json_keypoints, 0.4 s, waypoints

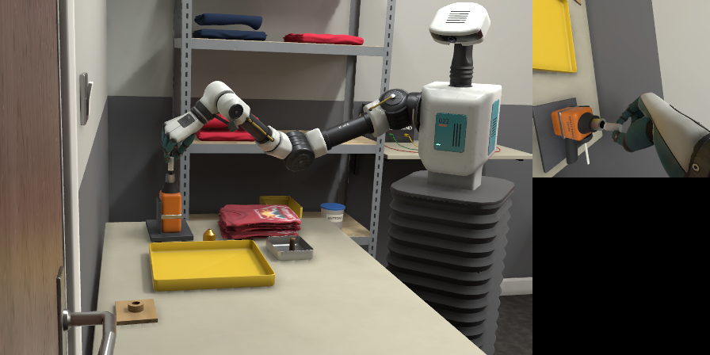R 511 -674 228, -12 -50 -86, 98 -20 -2, 3, tips 15 33 124, 16 59 125, 7 45 63, -10 43 56, -22 42 51. Base. Camera 1871 411 539, -85 -48 -20, -50 86 4
{"arm": {"points": [525.4, -613.7, 331.1, 499.6, -671.4, 228.4, 522.6, -676.1, 228.0], "thumb": [15.2, 33.4, 124.3], "index": [15.8, 58.6, 124.8], "middle": [6.9, 45.2, 62.8], "ring": [-10.0, 42.9, 55.8], "little": [-21.7, 41.6, 51.2]}, "base": [0.0, 0.0, 0.000]}

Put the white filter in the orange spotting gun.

{"arm": {"points": [526.9, -611.5, 328.2, 502.4, -670.0, 225.9, 522.0, -674.0, 225.4], "thumb": [16.2, 43.9, 121.4], "index": [17.4, 49.4, 122.1], "middle": [6.8, 44.5, 62.5], "ring": [-10.2, 43.3, 55.5], "little": [-21.3, 41.6, 51.2]}, "base": [-0.1, -0.1, 0.000]}
